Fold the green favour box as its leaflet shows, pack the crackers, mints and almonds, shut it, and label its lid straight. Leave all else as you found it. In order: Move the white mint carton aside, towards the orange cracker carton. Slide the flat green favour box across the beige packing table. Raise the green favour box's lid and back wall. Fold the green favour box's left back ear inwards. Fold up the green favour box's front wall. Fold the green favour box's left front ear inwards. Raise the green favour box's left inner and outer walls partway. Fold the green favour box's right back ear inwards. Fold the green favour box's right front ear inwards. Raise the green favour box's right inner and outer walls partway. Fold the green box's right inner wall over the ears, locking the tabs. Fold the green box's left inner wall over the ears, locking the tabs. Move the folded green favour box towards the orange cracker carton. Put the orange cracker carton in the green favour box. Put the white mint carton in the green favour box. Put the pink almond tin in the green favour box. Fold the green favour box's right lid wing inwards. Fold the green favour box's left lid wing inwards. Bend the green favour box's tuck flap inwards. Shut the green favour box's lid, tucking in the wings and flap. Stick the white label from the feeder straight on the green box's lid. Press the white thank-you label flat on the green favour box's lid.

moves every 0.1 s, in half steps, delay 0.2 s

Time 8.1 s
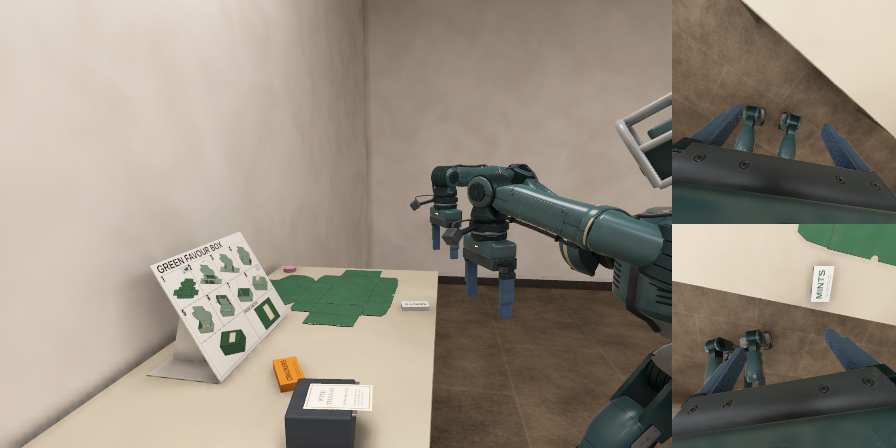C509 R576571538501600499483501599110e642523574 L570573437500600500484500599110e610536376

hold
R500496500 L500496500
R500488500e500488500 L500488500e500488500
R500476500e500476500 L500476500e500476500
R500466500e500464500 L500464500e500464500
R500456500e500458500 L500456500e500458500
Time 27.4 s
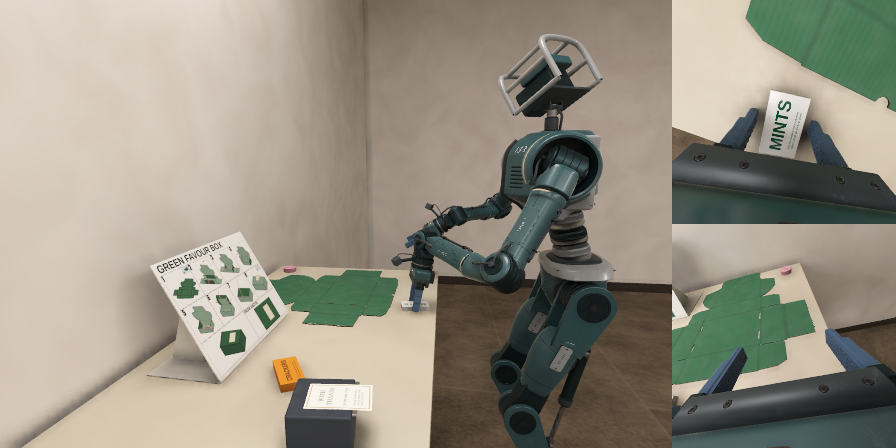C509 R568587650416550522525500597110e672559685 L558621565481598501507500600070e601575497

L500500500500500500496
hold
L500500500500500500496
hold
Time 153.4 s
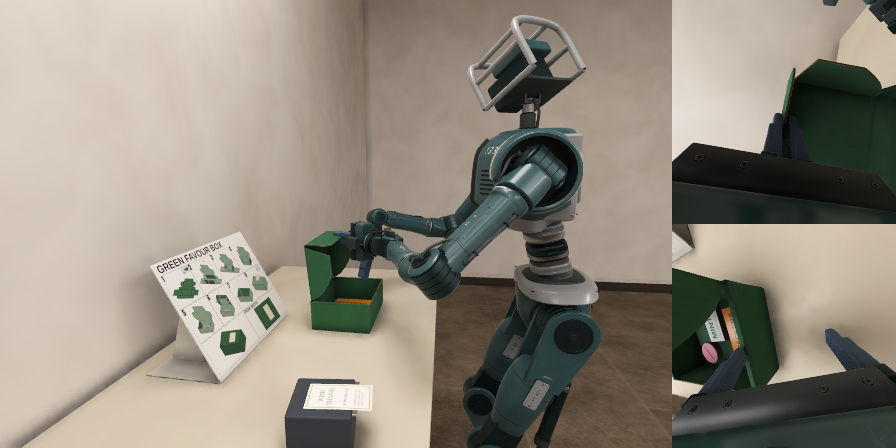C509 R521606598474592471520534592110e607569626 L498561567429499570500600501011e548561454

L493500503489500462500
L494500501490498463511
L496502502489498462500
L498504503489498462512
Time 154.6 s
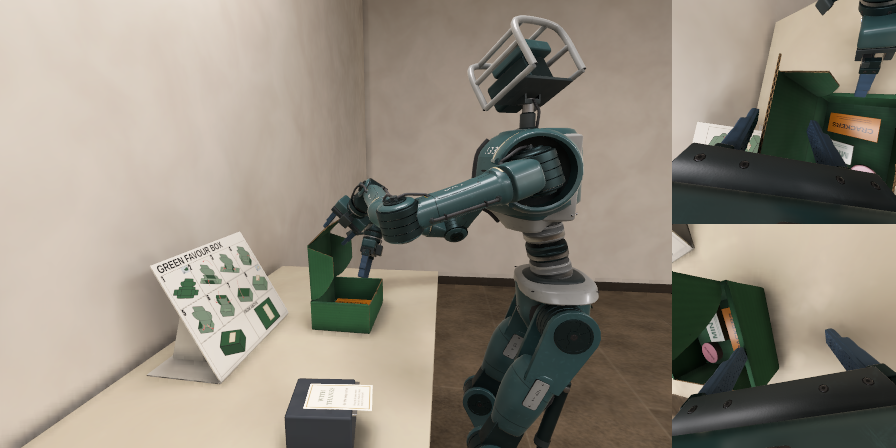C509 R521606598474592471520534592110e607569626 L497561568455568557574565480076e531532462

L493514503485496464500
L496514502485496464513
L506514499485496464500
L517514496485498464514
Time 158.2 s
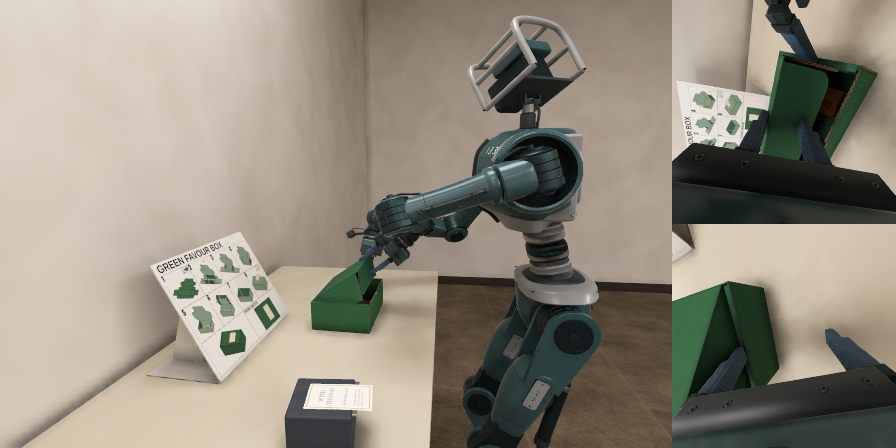C509 R521606598474592471520534592110e607569626 L521585562424562520560578484042e533535483

L493508500500500500500
L498524499501500510500
L507542497504500517500e510522514
L510548495501500513500
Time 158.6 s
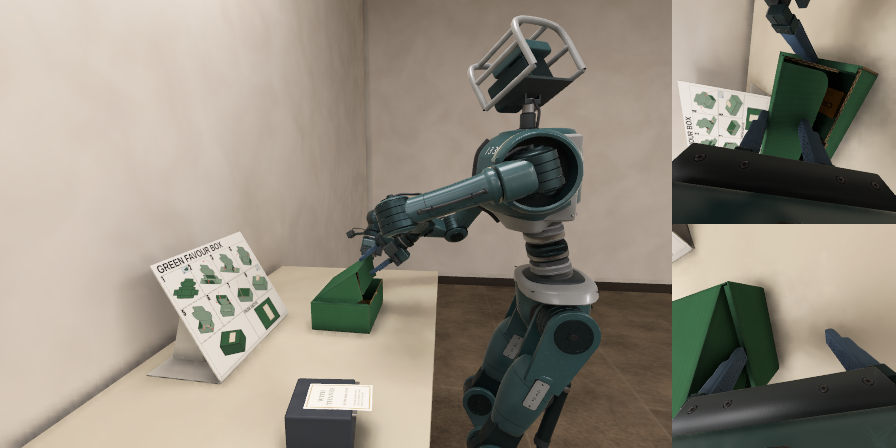C509 R521606598474592471520534592110e607569626 L521586562423560521558580485042e533536483

L510540495499500502507
L508528495495498485500
L507518497493498470508
L507510497490500463500
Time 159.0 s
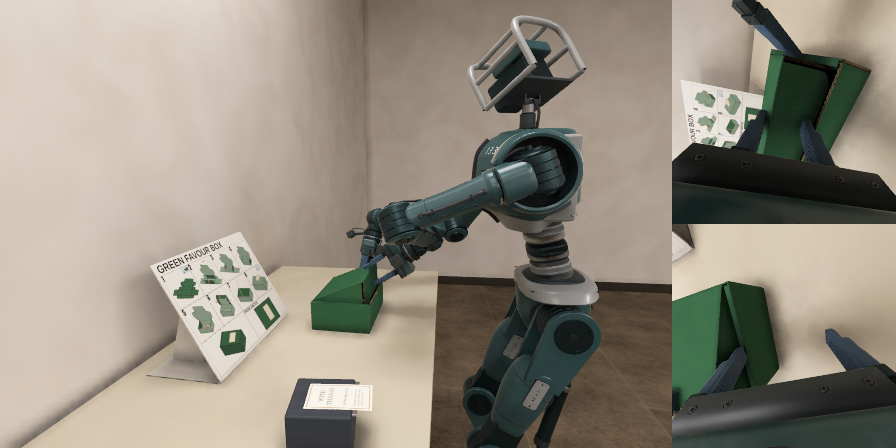C509 R521606598474592471520534592110e607569626 L525594561421558521556581485050e535540485

L508510498489500462504
L509512496489500462500
L509516496491500461500
L511528498490500463500
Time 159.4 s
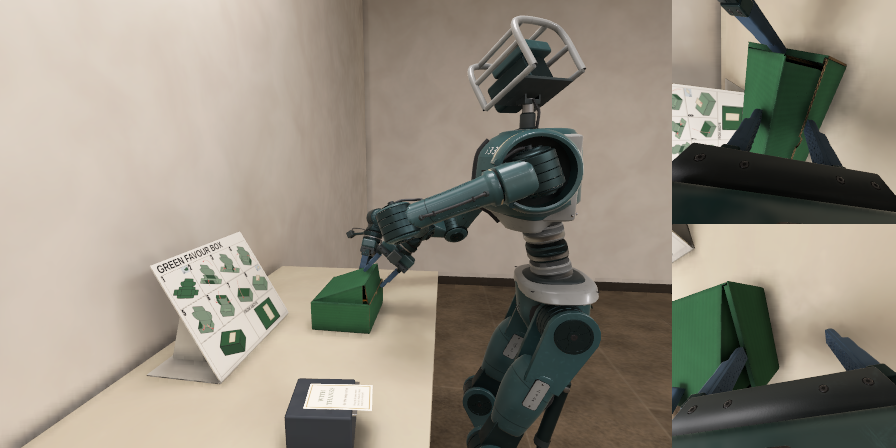C509 R521606598474592471520534592110e607569626 L527595560439578516575563480060e534539482

L511544498491500466500e503508499
L508552498493500477500
L503550499
L500534500
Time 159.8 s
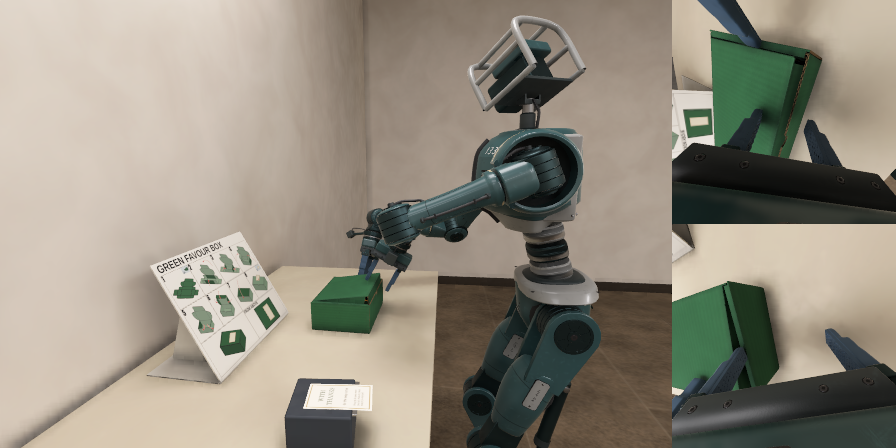C509 R521606598474592471520534592110e607569626 L530602559458590511587544477059e534540481

hold
L497510501499500497500
hold
R503530502514502492495 L497502501
R508498503516502494500e494490506 L497468498
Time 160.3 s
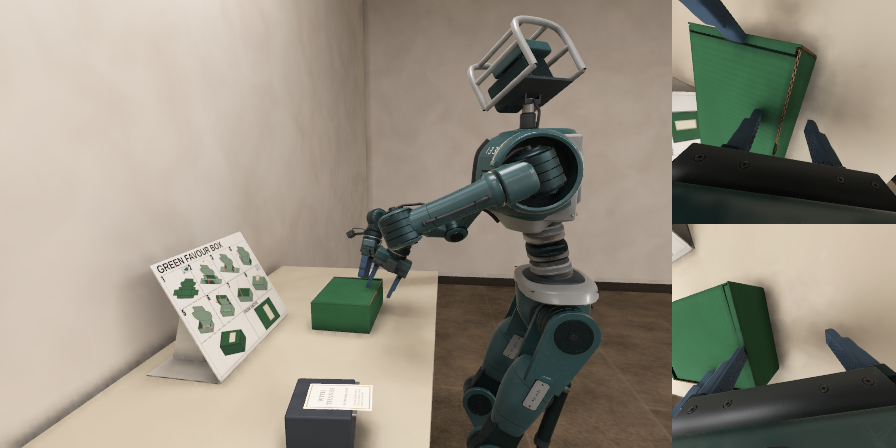C509 R521606598474592471520534592110e607569626 L530605559458590511587544477060e535542481

R516464501518502495479 L491432492501500503494
R528450497518502497500 L478426467504500517500
R538456496517502499464 L467444441506500528494
R542476494516502501500 L456464424507498533500
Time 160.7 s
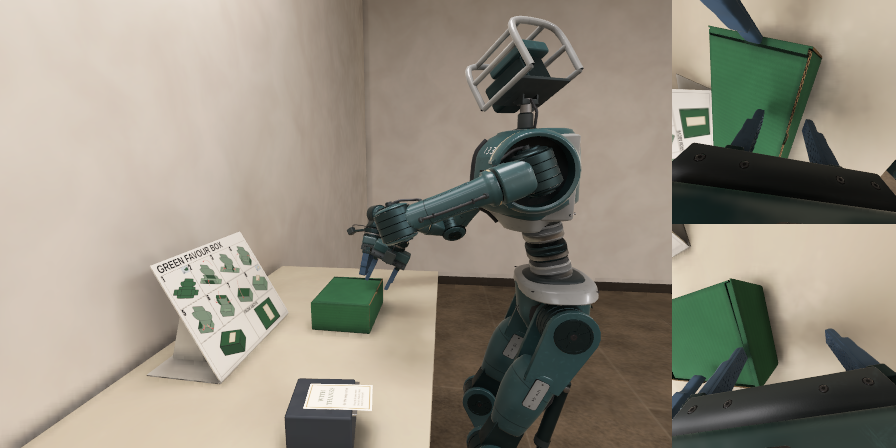C509 R524600598477595479521527594108e607567628 L528595556454588512585547477054e532537477

R542484494513502501460 L452474422510498537494
R543488492512502500468 L454478423510500537500e501484420
R545488493512502500461 L454478423510500537495e504482422
R542490494513500501500 L454476423508498536500
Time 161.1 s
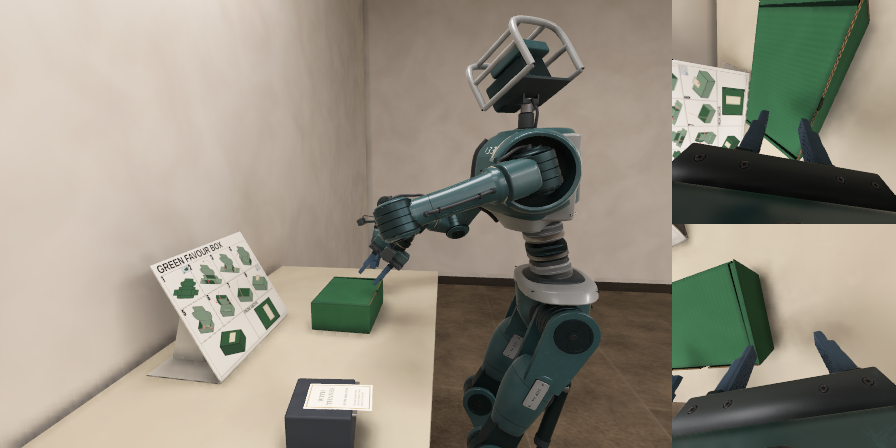C509 R533595596476596489523517596071e611567630 L518588540434573517570568481042e531533461

R542488494513500501463 L456478420508498536494
R542486494512502500500 L456476420510498537500
R545488493512502500465 L457476423510500537495
R542490494513502499500 L457476425508500536500e529488428
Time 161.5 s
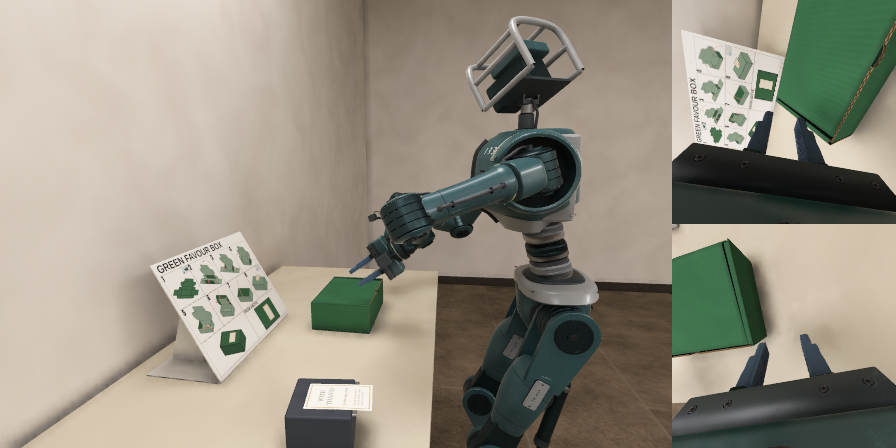C509 R541593595475597497523509597040e614567632 L510584526419555521553584487031e533531448

R539490494512500500500e508486514 L461478430507498533500e529488440
R527494496507500500500e505486515 L476486456505498522500
hold
hold
